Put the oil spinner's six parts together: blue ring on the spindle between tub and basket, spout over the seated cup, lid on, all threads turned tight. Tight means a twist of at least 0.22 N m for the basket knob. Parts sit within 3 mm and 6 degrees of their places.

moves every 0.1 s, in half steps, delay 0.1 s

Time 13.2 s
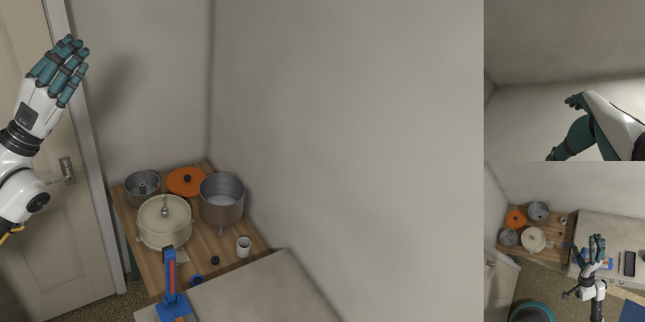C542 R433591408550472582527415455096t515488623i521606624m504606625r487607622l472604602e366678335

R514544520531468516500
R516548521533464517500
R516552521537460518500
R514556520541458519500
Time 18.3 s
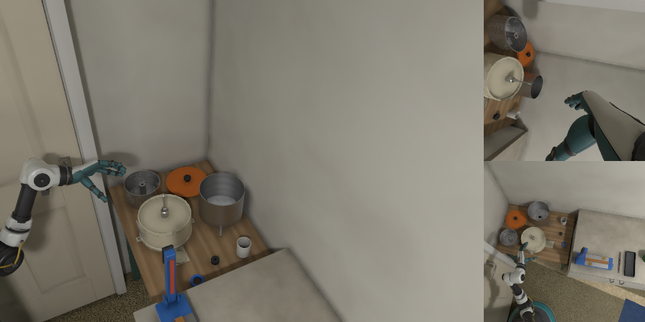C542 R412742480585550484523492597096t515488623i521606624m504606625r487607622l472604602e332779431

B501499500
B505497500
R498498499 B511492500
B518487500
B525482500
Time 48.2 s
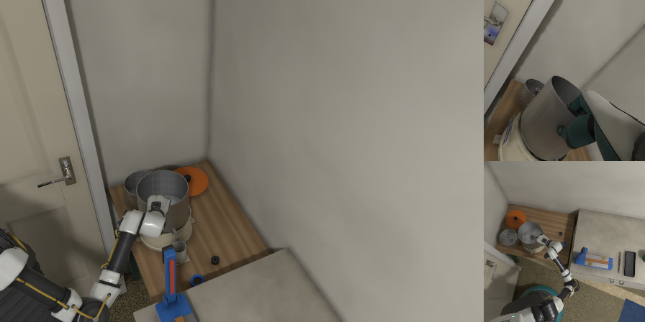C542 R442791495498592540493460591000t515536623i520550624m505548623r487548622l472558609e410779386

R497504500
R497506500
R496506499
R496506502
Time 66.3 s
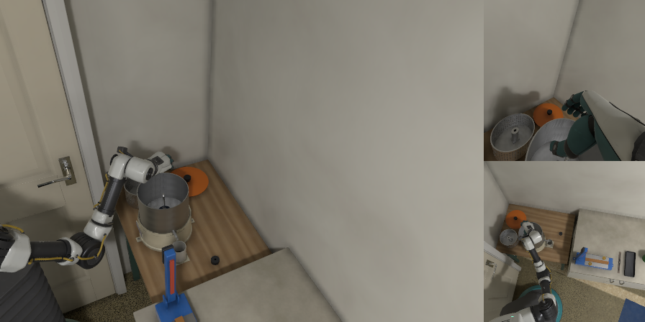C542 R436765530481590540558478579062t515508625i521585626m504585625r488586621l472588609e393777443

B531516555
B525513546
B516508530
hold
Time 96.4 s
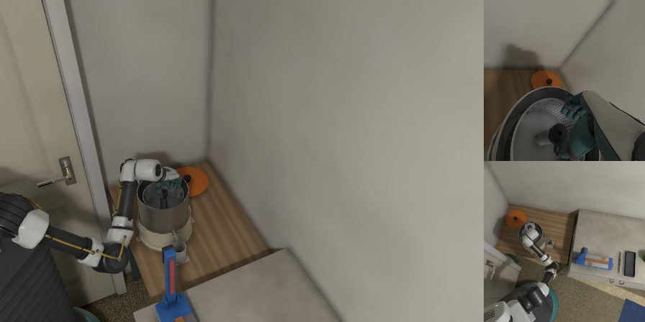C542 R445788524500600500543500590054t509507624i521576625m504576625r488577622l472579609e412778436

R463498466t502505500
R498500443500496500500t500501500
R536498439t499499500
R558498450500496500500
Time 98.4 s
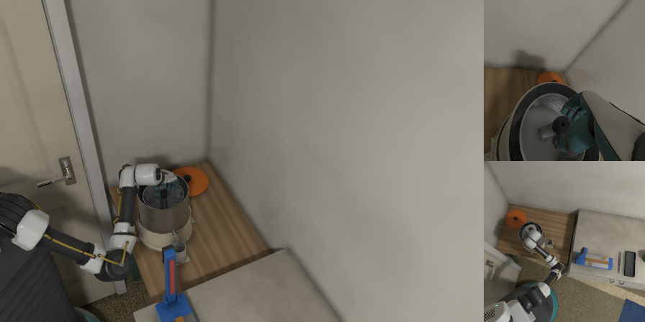C542 R444788519501600501534499594044t515518625i521576625m504577625r488577622l472579609e420773425

hold
R501500496
R501500496
hold
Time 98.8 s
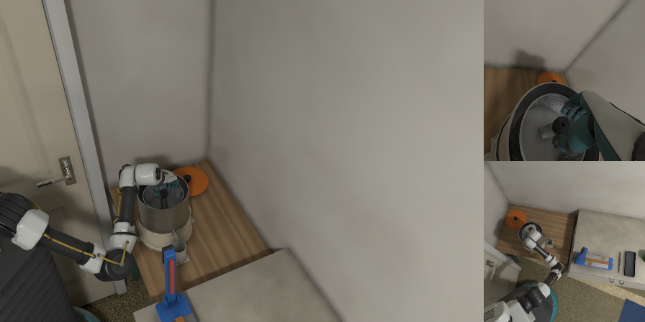C542 R445788519501600501534499594044t515517625i521576625m504577625r488577622l472579609e420773424

hold
hold
R519500490499516502500
R539504485499528502500
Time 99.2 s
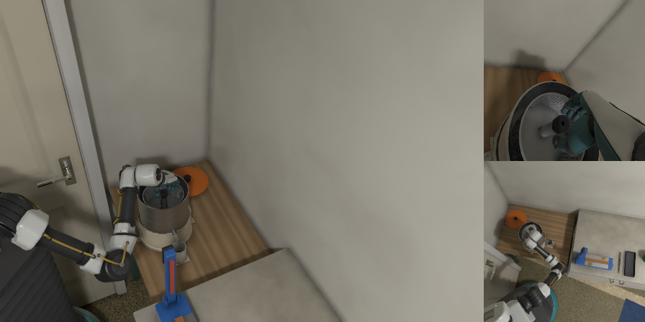C542 R445788518501600501535499594044t515517625i521576625m504577625r488577622l472579609e420772423

R528504508500522500500
R496500539
R455496553500498500500
R430496545498496499500
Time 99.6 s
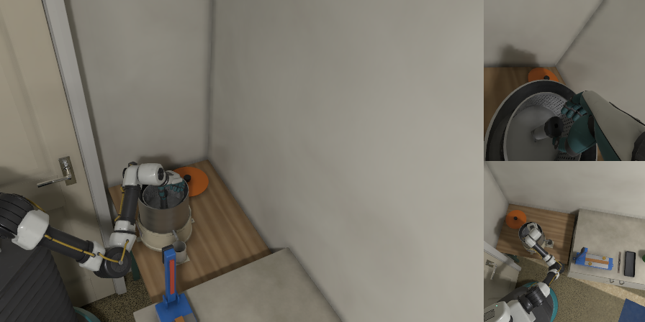C542 R449789521500600500546500589048t511514625i521576625m504577625r488577622l472579609e417775429

R421496522500496500500t508508500
R434496494500496500500t507511500
R467498462500496500500t502503500
R504498443500496500500
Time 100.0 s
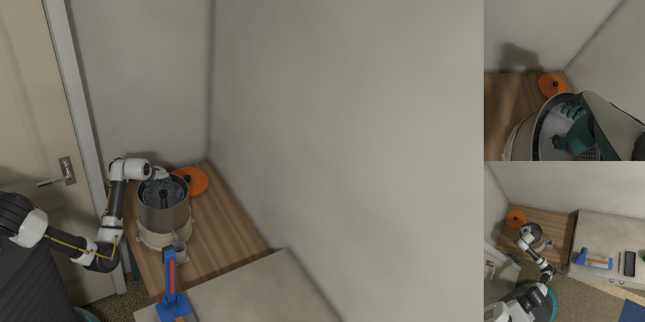C542 R435789524500600500543500590043t516518624i521576625m504577625r488577622l472579609e406783438

R542498444500496500500t499499500
R566498456500496500500
R571498481
R560498506497498500500i499497500m499492499
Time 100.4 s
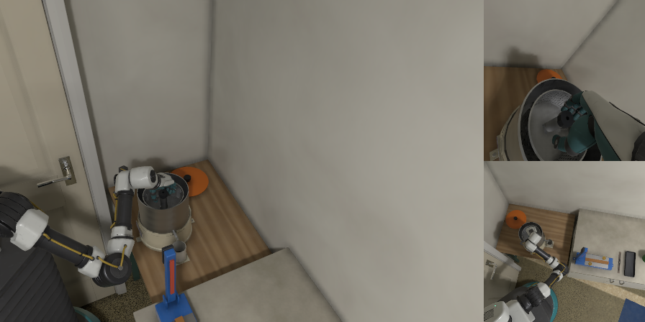C542 R444789515501600500540500592049t515518624i522582625m504580626r488577622l472579609e420772419

R527496536500498500500i499494500
R489496553500496500500m500499500
R452496554
R429496540501496498500
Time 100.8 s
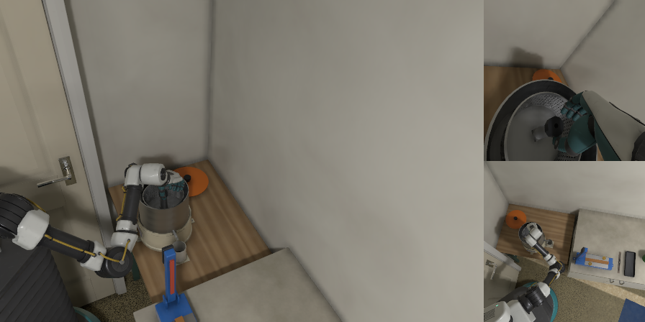C542 R450789520500600500539500592044t515517624i521576625m504576625r488577622l472579609e419774428

R420496514t507507500i500501500m500501500
R435496487501498498500t507511500
R471498460500496500500t502503500
R508498444t500501500
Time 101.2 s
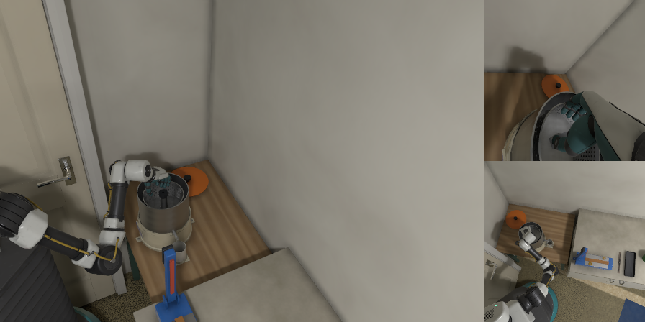C542 R435789523501600500536500593043t516518624i521576625m504577625r488577622l472579609e408782435

R545498447499496502500t499499500
R568498463499496502500t499499500
R571500487497498500500m500495499r499492499
R561498512i499497500m500491499
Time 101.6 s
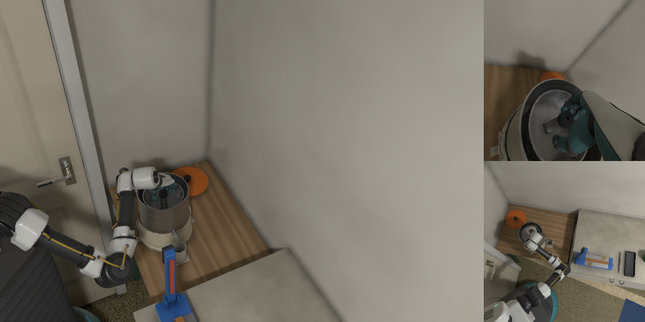C542 R442789515500600500533500595049t516518624i522579625m504584626r488579622l472579609e423769417

R526496538500498500500i499493500m500497500r500500499
R487496552i500498500m499500500r500501500
R447498550501496498500m500501500
R425496536501496498500
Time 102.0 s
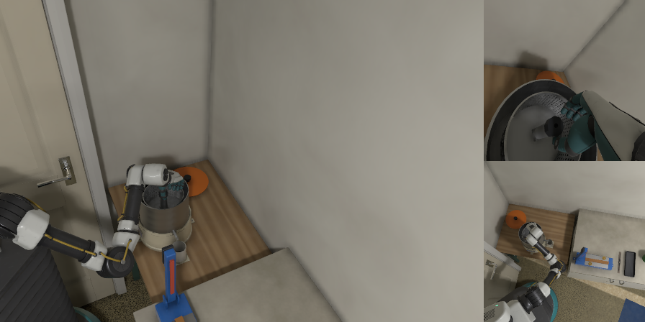C542 R450790520500600500532500595044t515517624i521576625m504575625r487576621l472579609e420772427

R421496509500496500500t507508500
R436496483500496500500t506511500
R475498455t502503500
R513498445500496500500t500500501
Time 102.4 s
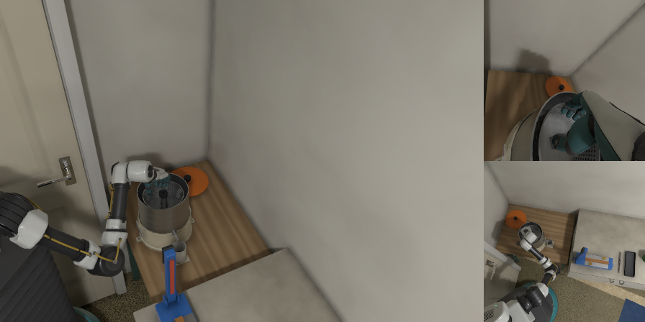C542 R435789522500600500528500596043t516518624i521576625m504576625r487577621l472579609e411780432

R549498452500496500500t499499500
R570498470500496500500
R573500494r500492500
R560498516499500502500m499491499r500497500
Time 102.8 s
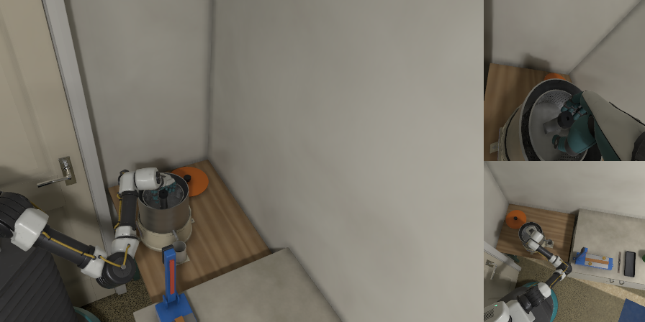C542 R445789515501600500525500597049t515518624i522582626m504581626r487578622l472579609e425767416

R522498539500498500500i499494500m500497500r500499500
R483496551500496500500r500501500
R446496546i499500500m500501500
R423494529500496500500i500501500
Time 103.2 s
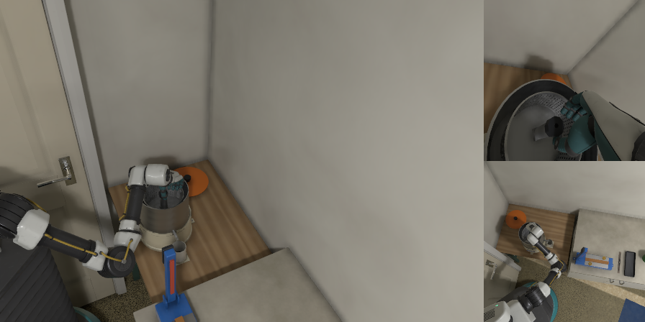C542 R448790522500600499523501597047t511514624i521575626m504575625r487576622l472579609e421771427

R419496502501496498500t507508501
R438496477501496498500t506511500
R478500455t502503500
R517498446500496500500t500500499
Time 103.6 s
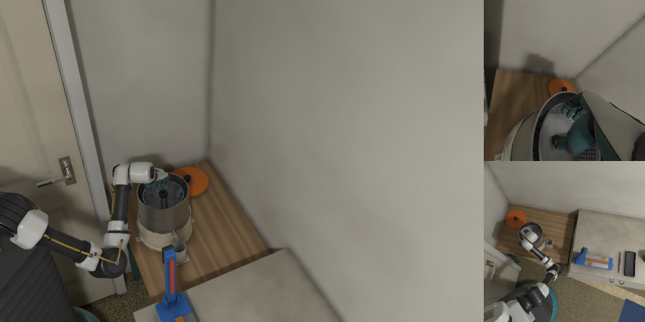C542 R435790521501600500521500598043t516518625i521576626m504576625r487577622l472579609e414778429

R550498456499496502500t499499500
R572498474499496502500t499499500
R575498501r499492499
R560498522498500499500m499491499
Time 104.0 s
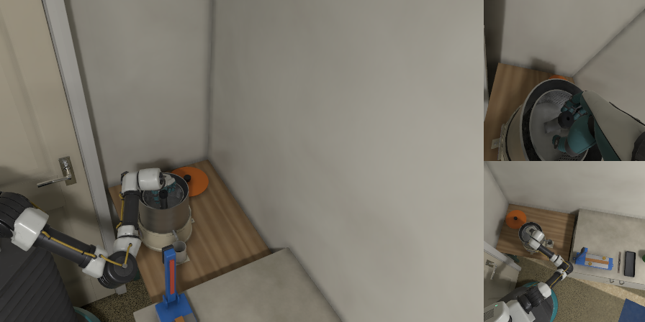C542 R445790515500600500517500599049t515517624i523582626m504581626r487578622l472579609e427764415

R520498541500498500500i498493499r500499500
R479498550501496498500i500498500m500499500
R441496542501496498500m500501500
R421494522
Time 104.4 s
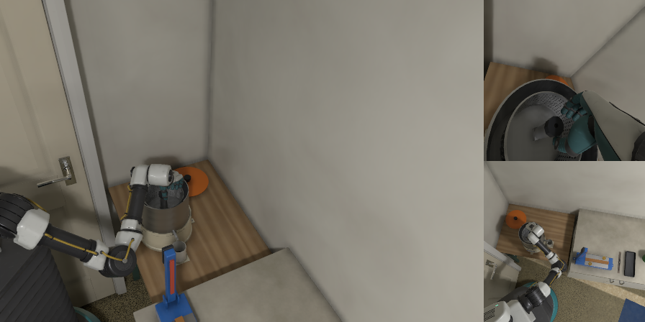C542 R448790522500600500516500599047t510513624i521576626m504576625r487576622l472579609e422770426

R419494497500496500500t509508501
R441496476t509512500
R506498471500498500500t502504500
R561498478t499500500
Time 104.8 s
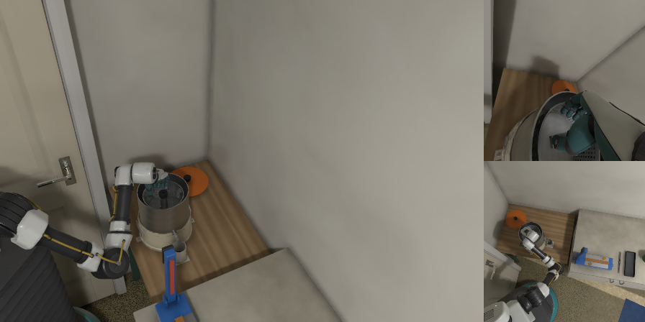C542 R435790521501600500513500599043t516518624i521576626m504577625r487576622l472579609e416776428

R560498488
R527498496
hold
hold
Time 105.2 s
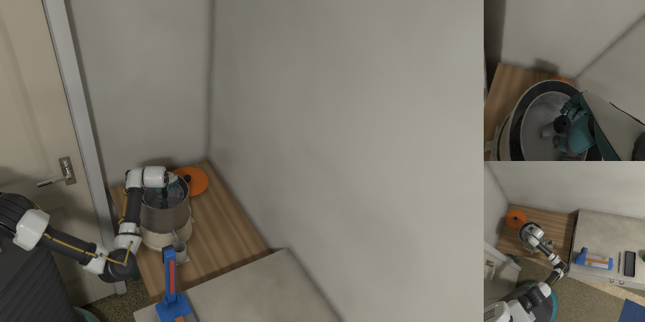C542 R445790518500600500513500599044t515518625i521576626m504577625r487576622l472579609e424768421

hold
hold
Rt500506500i500493500m500494500r500494500l500494500
Rt500512500i500487500m500488500r500488500l500488500
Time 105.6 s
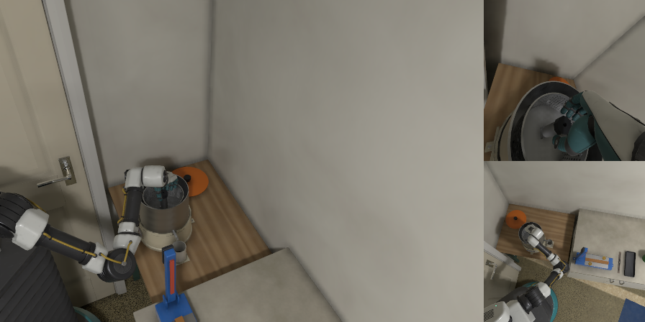C542 R444790519500600500513500599043t515518625i521576626m504576625r487576622l472578609e423769422

Rt500512500i500488500m500488500r500488500l500488500
Rt500500499i500496500m500494500r500495500l500495500
Rt501509498i499493498m500498499r500496500l500496500
Rt502526492i499486495m500495497
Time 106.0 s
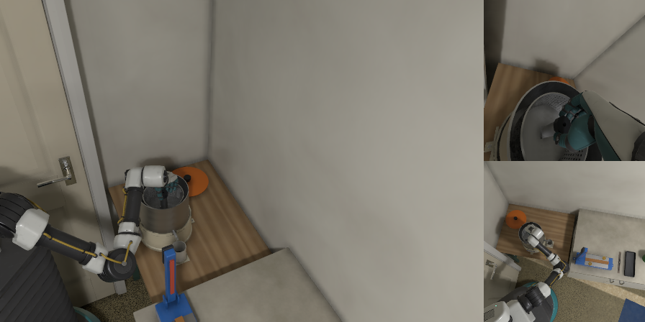C542 R444790519500600500513500599030t515523625i522567627m504568626r487564622l472566609e423768422

Rt504540484i499479492m501491496
Rt505542481i499477491m501489495
R497496500500502500500t505541481i499475490m501488495r500498500l500498500
R497496500500516500500i498474490
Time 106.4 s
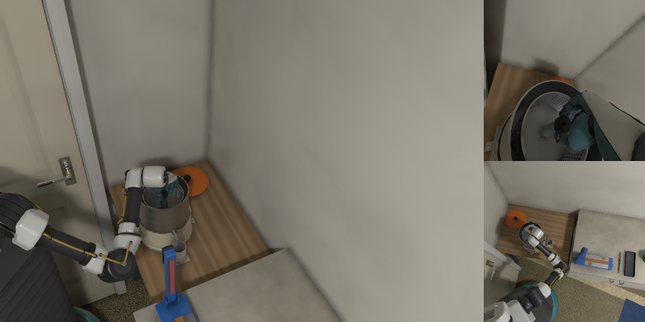C542 R445790518500600500513500599027t515526624i522567626m504568625r487562622l472564609e424769421

R499496502500530500500t505540482m500487495
R499496502500538500500
R499496502500540500500
R502496501498542499500t507539483i500475491
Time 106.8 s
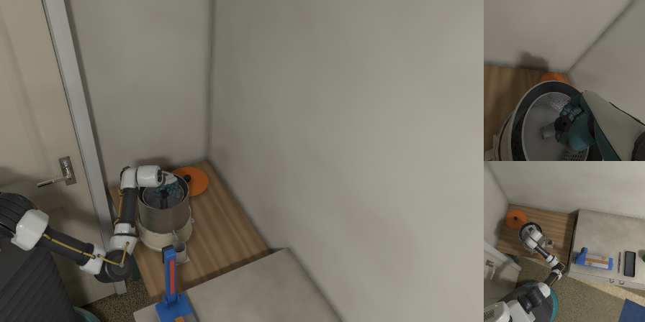C542 R444790518500600500533500594026t513527624i520568626m503568625r487560622l472562609e420772423

R502496501498540499500t507538484m502488496
R500496500500540500500
R499496502500540500500t506536485i498476492m501489496
R499496502498540499500t506535486i498477492
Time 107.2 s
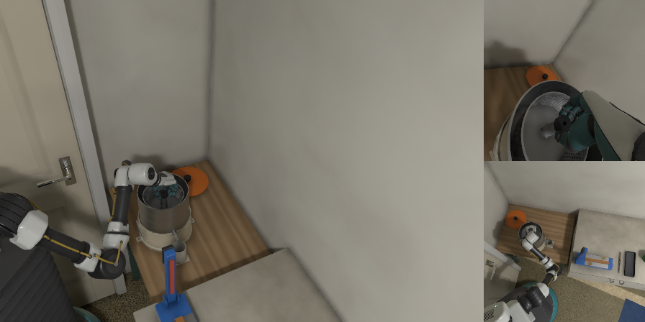C542 R445790518500600500559500581026t514526624i523567626m504568625r487560622l472562609e412779430

R499496502498540499500m500489496
R502496501498542499500t509534486i497479492
R502496501500542500500t510533487
R502496501500542500500t511532488i497480493m501490496
